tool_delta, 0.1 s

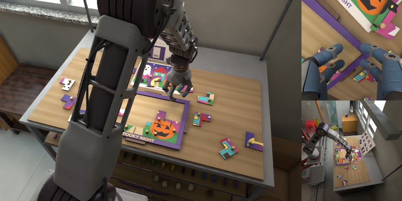R 104 715 610, -1 100 0, 88 1 48, 32, tips 19 -24 147, 18 24 147, -18 24 147, -18 -23 146. Base. Camera 1677, -1 78 63, 100 1 0

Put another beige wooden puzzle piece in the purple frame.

R528558507499500455501t500500500i500501500m500499500r500500500
